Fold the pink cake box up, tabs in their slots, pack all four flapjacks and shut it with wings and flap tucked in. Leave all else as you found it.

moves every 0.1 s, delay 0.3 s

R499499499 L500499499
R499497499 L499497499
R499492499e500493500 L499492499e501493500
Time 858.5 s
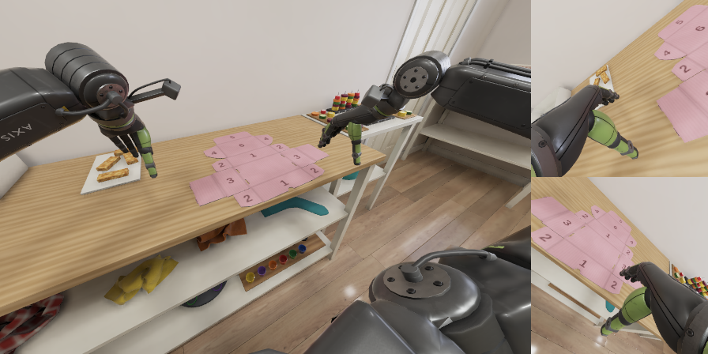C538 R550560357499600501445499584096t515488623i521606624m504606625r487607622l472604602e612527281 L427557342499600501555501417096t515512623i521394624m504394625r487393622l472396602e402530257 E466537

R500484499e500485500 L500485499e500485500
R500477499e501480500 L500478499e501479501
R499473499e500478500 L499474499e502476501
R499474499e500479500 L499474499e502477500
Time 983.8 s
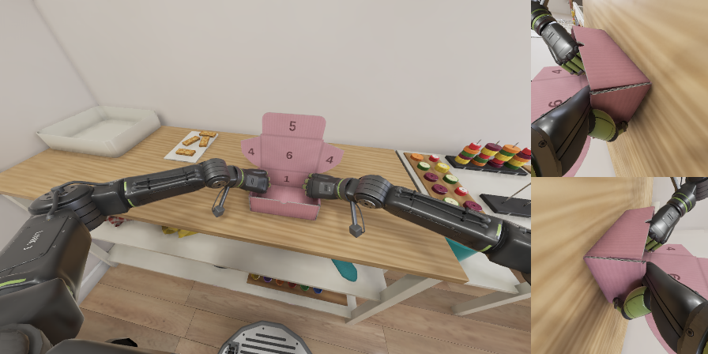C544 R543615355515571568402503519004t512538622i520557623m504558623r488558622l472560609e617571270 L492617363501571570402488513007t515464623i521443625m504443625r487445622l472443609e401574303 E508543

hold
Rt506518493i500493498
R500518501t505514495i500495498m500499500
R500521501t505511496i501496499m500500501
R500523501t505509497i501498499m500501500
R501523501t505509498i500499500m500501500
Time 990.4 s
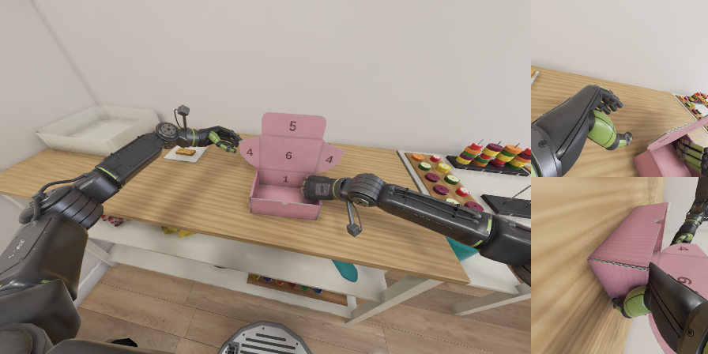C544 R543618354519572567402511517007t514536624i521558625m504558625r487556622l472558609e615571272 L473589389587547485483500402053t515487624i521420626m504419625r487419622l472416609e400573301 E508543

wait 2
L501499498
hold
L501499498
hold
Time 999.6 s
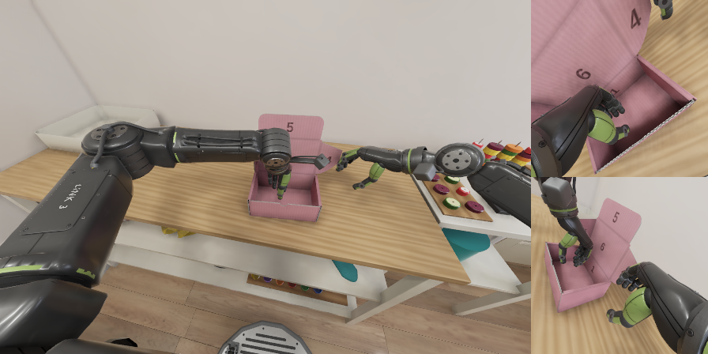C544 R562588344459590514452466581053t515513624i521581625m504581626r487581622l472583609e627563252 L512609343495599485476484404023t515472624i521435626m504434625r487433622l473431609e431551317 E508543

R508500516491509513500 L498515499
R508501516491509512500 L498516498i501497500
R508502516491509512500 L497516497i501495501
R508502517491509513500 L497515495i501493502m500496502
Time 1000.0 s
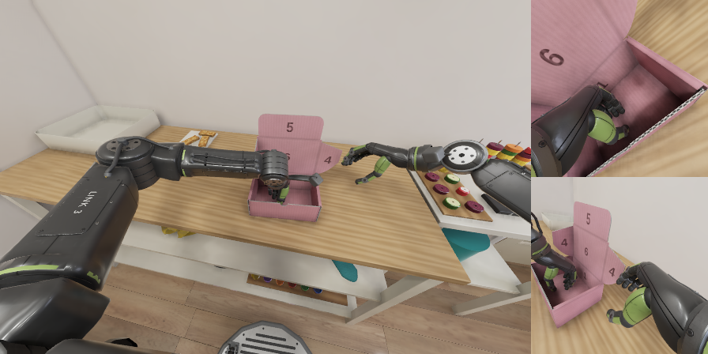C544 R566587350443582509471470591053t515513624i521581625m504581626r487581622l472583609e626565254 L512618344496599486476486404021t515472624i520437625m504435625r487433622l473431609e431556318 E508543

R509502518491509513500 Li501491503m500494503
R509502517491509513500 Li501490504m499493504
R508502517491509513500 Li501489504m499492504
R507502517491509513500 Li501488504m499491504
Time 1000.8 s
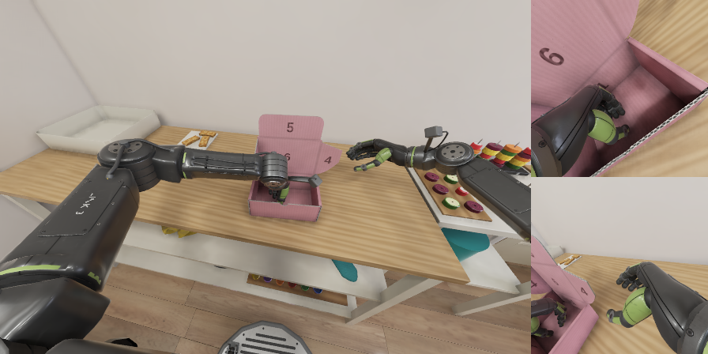C544 R573588365417556508504492600053t515513624i521581625m504581626r487581622l472583609e621570263 L513618346497599488476488404018t515472624i521440623m504438623r487433622l473431609e432557318 E508543

R485500512 Li502481505
R494501505 Li502480504m500488504
Li502479503m500488504
hold
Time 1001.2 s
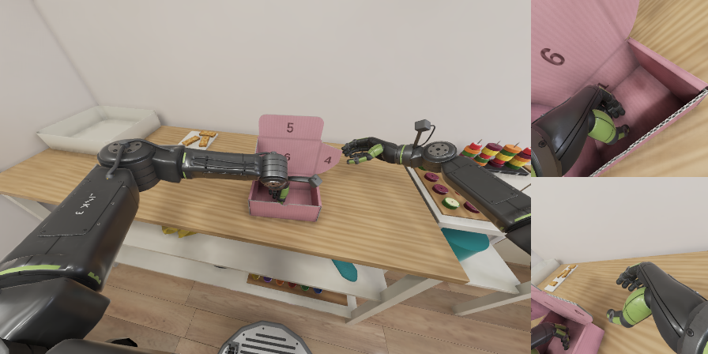C544 R568588374413548510511500599053t515513624i521581625m504581626r487581622l472583609e617570270 L513618346498599488476488404020t515472624i521439625m504436625r487433622l473431609e432557319 E508543

Li502478502m499488503
R500500502 Li502477502
R493500502 L498516497m499488504
R482500502500501501500 L498513497i502477503
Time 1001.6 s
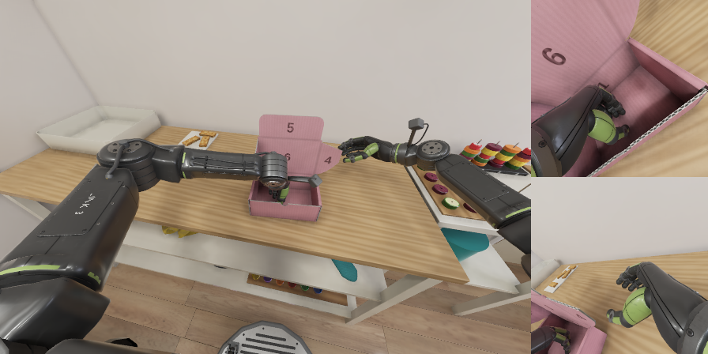C544 R568589374413548510511500599053t515513624i521581625m504581626r487581622l472583609e617570270 L513618345498599488476488404021t515472624i521438625m504435625r487433622l473431609e432557319 E508543

R474501503 L498512498i502476503
R473501503
R479500495 Li502479502
R488500482 Lm500491503
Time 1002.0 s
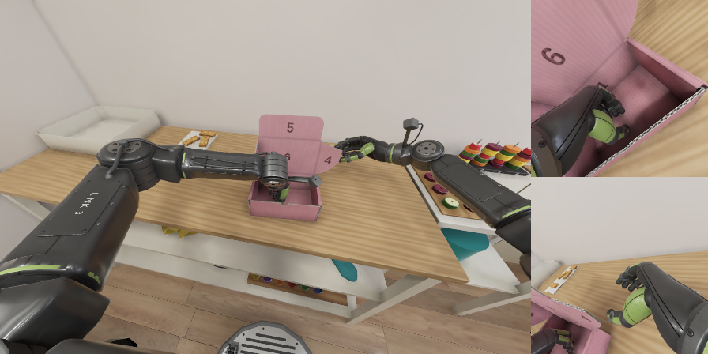C544 R562589374413547511512500599053t515513624i521581625m504581626r487581622l472583609e616571271 L513618345497599488475488404024t515472624i521434625m504433625r487433622l473431609e432557319 E508543

R493501474t500500501e516493479
R493504472e515493479 Li502483502m500492503
R490504476500500501500t501498501e511496483
R486504481t501496500e507496489 Li501484501m500493502
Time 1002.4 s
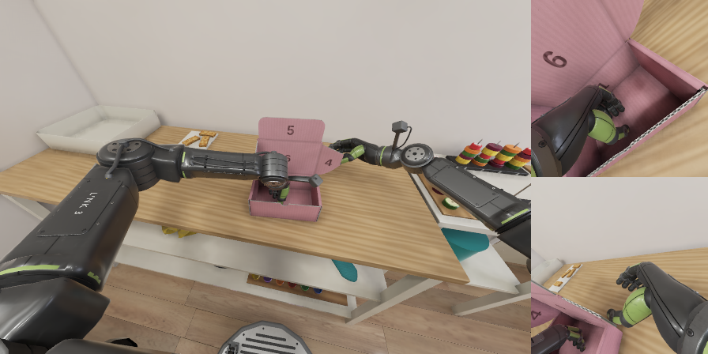C544 R555589368413547511512499599052t514514624i521581625m504581626r487581622l472583609e619569267 L513618345498599488475488404026t515472624i521431626m504432626r487433622l473431609e432556318 E508543

R482502487500500500500t501495500i500499500m500499500r500499500l500499500e504494495 Li501485501
R480498493t501494500e500491503 Lm500494502
R479495499t501500500r500497500l500497500e497491508 Li501485502
R478494503t501507499i500496500m500498499e494490513 Li501486502
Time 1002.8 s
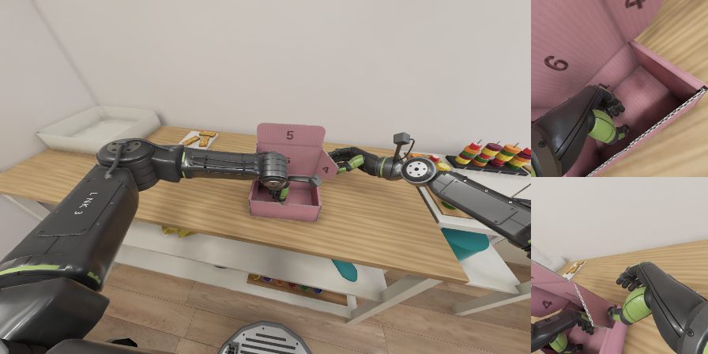C544 R550590360412546512513499599048t515518624i521581625m504581626r487581622l472583609e623567262 L513618345497599488476488404026t515472624i521431626m504432626r487433622l473431609e431557318 E508543

R479496504t502514498i500494499m500497499r500496500l500496500 Lm500494502
R483498505t502520496i500490499m500494499 Li501487502
R486500506t502514497m500495499r500495500l500495500 Lm500495502
R488500506t501514497i500492499m500493499 Li500488502
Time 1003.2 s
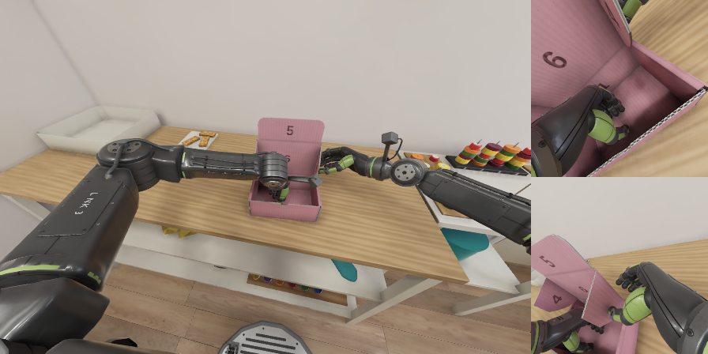C544 R542588359412547512512499599040t514523623i521576625m504579625r487578622l472580609e621563266 L513618345498599488476488404025t515472624i521432626m504432626r487433622l473431609e432557319 E508543

R490500506t501503500i500497500m500497500r500495500l500495500
R492500506t500499501m500498500r500495500l500495500 Li500488502m500496502
R493500506t501498501i500498500m500498500r500494500l500494500 Li501489502
R494500505t500497501i500499500
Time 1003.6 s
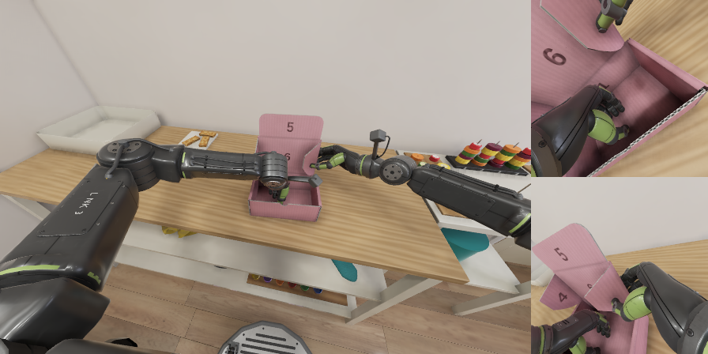C544 R537588361412547511512499599019t515536621i521569624m504572624r487573622l472574609e619561269 L513618345498599488476488404025t515472624i521432626m504433626r487433622l473431609e431557318 E508543

R495500505t501499501m500499501 Lm501496501
R496500504r500499500 Li501489502
R497501503t501501500m500499500r500499500l500499500 Lm500497501
R497501503t501502500i500499500r500498500 Li500490502
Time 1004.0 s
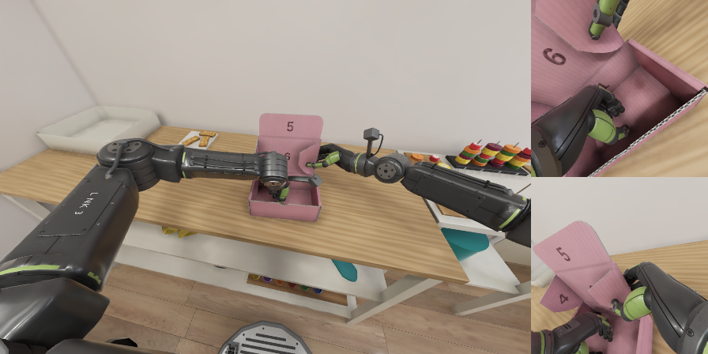C544 R534588363412547511512499599022t515532623i521568624m504570624r487567622l472569609e617561271 L513618345498599488476488404025t515472624i521433626m504433626r487433622l473431609e432557318 E508543

R497500502t501503500l500499500
Ri500499500m500499500l500499500 Lm500498501
R498500501t501504499i500498500m500498500
Rt501505499i500497500m500498500r500499500l500499500 Li501490502m500498501
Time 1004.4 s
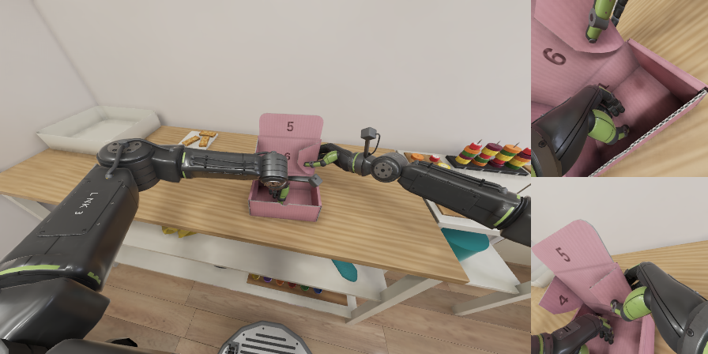C544 R533588364412546511512499599021t515532623i521567624m504569624r487565622l472568609e617561272 L513618345498599488475488404025t515472624i521433626m504433626r487433622l473431609e431557318 E508543

Rt501506498m500498500l500498500
Rt501507498i500497499m500498500r500499500
Rt501508498i500497499m500497500r500499500l501498500
Rt501508498i500496499r500499500 Li501490502m499498501
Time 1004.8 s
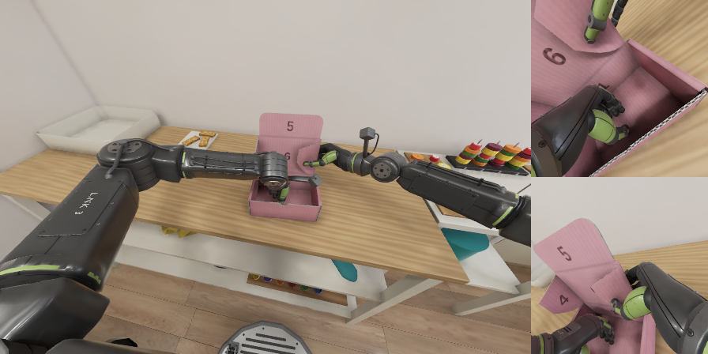C544 R533589364412547511512499599016t515535623i521564624m504567624r487564622l472567609e616561272 L513618345498599488475488404024t515472624i521433626m504433626r487433622l473431609e432557318 E508543

Rt500502500i500499500m500499500r500498500 Lm499499501
R499499500i500498500l500498500 Li501491502
R500499501t500501500m500499500r500498500 Lm500499500
R500499503
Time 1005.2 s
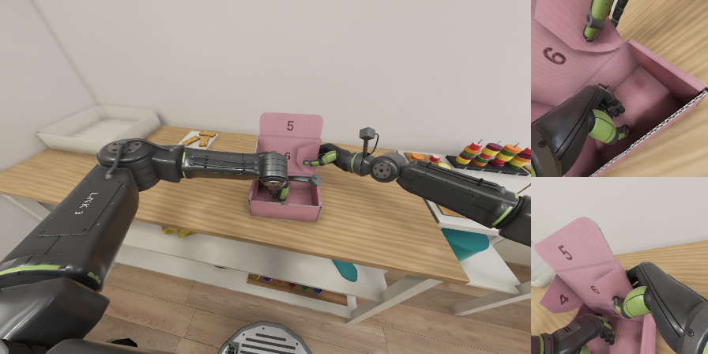C544 R533589364412547511512499599010t516539622i521563624m504564624r487563622l473565609e616561272 L513618345498599488475488404024t515472624i521434626m504433626r487433622l473431609e432557318 E508543

R501500502t500502500i500499500
R503500499t500501500i500501500m500501500r500501500l500501500
R507499496t500499500i500503500m500503500r500503500l500503500
R513499494t500497499i500505500m500505500r500505500l500505500 Li500490502
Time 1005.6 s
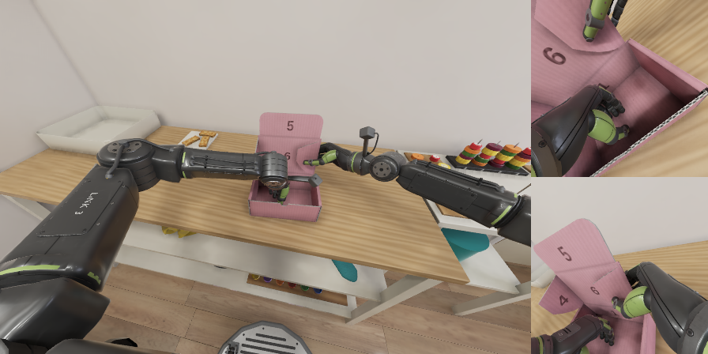C544 R533588364412547511512499599010t515537623i521562624m504563624r487561622l473563609e616561273 L513618345498599488476488404024t515472624i521434626m504433625r487433622l473431609e432557318 E508543

R518499494t500500499i500501500m500501500r500501500l500501500
R523499494t500500499i500501500m500502500r500502500l500502500
R525499494t500487501i500510501m500507501r500511500l500511500 Lm500500501
R527500494t500484502m500508501
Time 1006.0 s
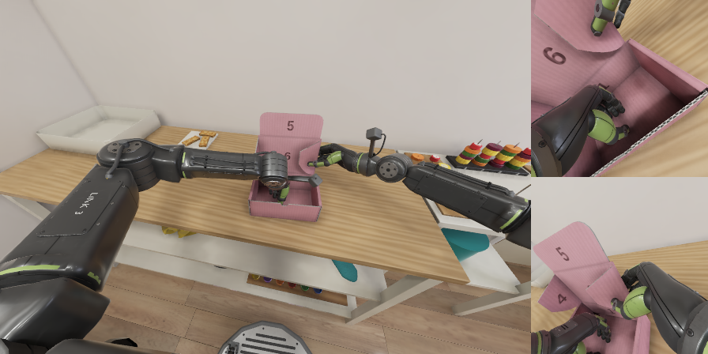C544 R539588362412547512513499599018t515534623i521566624m504567624r487565622l473567609e619563269 L513618345498599488475488404024t515472624i521434626m504433625r487433622l473431609e432557318 E508543

R521500496i500506501
Ri500501500
R500499499m500501500 L496513495m500501500
hold
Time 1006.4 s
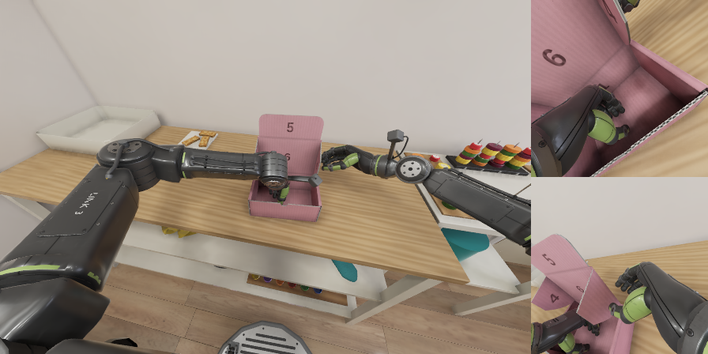C544 R550588360412547512513499599039t515521624i521575625m504574625r487575622l472577609e622566262 L513618346498599488475488404024t515472624i521434625m504433626r487433622l473431609e431557318 E508543

hold
hold
hold
hold
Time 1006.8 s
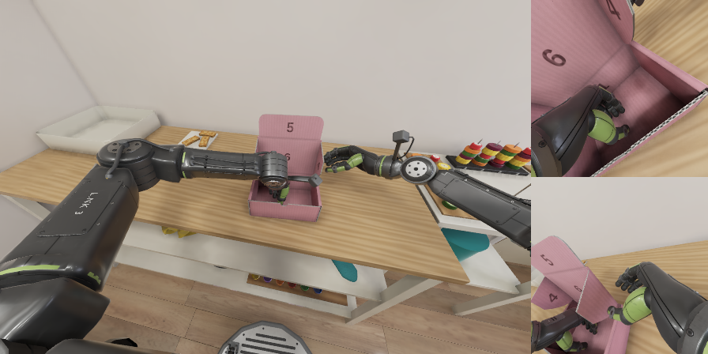C544 R550588360412547512513499599041t515519624i521575625m504575625r487576622l472578609e622566262 L513618345498599488475488404023t515472624i521434625m504434626r487433622l473431609e431557318 E508543

hold
R512496494500499499500 L496500495
R526493488501498498500t500495500i500506500m500505500r500505500l500505500e510497481 L496486495e500488501
R531491486504496494500 L497467497e500480500
R527490487507492489500i500504500l500504500 L498452496500501500500i500504499e499475499
R522492489508490487500 L497451488503500500500i500508498e497475498
R517494491508489487500 L495459479506497499500i500508498e496477497
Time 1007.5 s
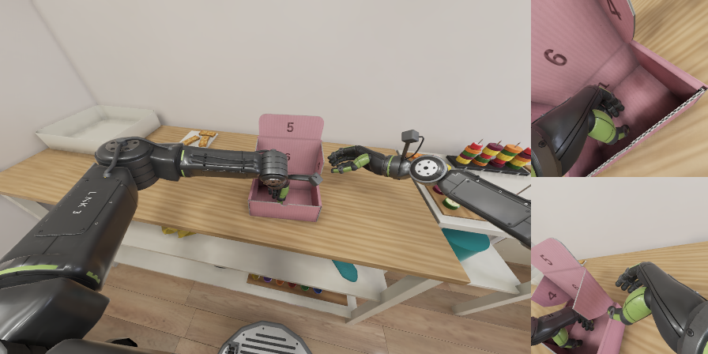C544 R557587356413549510511498599047t515516625i521578625m504578625r487578622l472580609e625565255 L512614344496599486476485404028t515472624i521425627m504434626r487433622l473431609e431552317 E508543

R515494493507490487500 L493475469510494498500e495483497
R514495494507490487500 L488490463512492498500i500502500e495491498
R514494494508490487500 L475497467511491498500e489494496
R513494494508490486500 L461498478508491498500
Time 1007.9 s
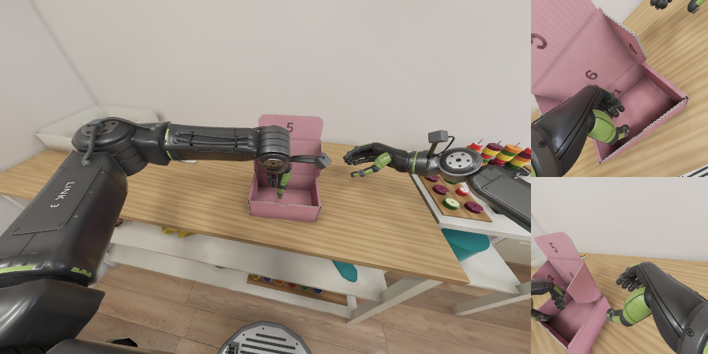C544 R567585352423563505495486599051t515514624i521580625m504580625r487580622l472583609e626564253 L511596338498600493478492403024t515472624i521433625m504434626r487433622l473431609e428543316 E508543

R512495493508490486500 L451499491503493499500
R512495493508489487500 L448499501500495500500
R513495494508490487500 L447499506498495501500
R513495493508490487500 L448499507497495501500t500505500i500495500m500494500r500495500l500495500e453500472
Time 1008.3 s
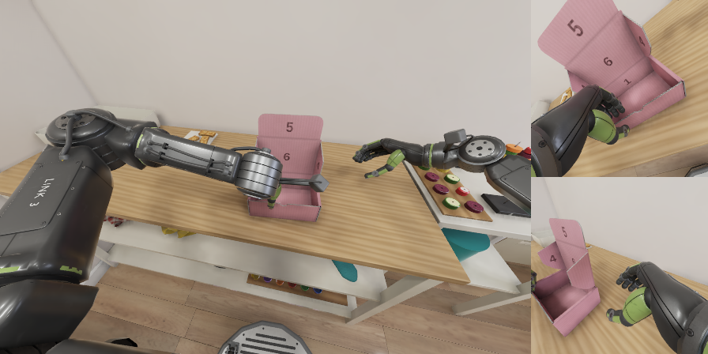C544 R574583350436577503477478595051t515514624i521580625m504580625r487580622l472583609e626562253 L499594327501600507490507401024t515472624i521434626m504434626r487433622l473431609e417541313 E508543

R514495493508490487500 L449499510498495501500t500514500i500486500m500486500r500488500l500487500
R514495492507490487500 L450498513499494501500r500488500
R513495493507490487500 L450498516500494500500r500492500
R513495493508490486500 L451498518500494499500
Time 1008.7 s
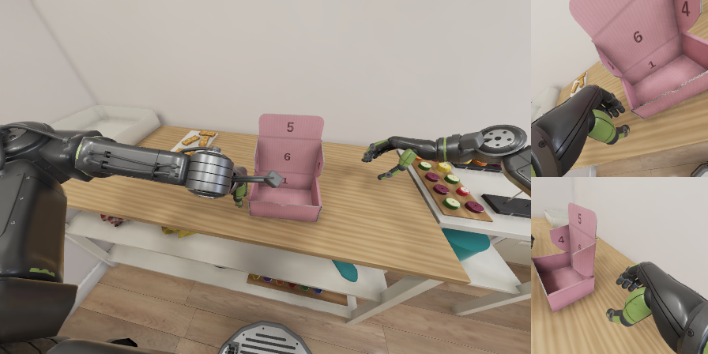C544 R581582347452588504458473587051t515514624i521580625m504580625r487580622l472583609e627561252 L477594329500600504498504400029t515475624i521431626m504431626r487430622l473428609e397542301 E508543

R514496493508490487500 L451498519500493500500l500499500
R513496492507491488500 L452498519499493500500e477504470
R511497494506493490500 L452498519499494500500e480503471
R508497495504494493500 L452498519499494500500
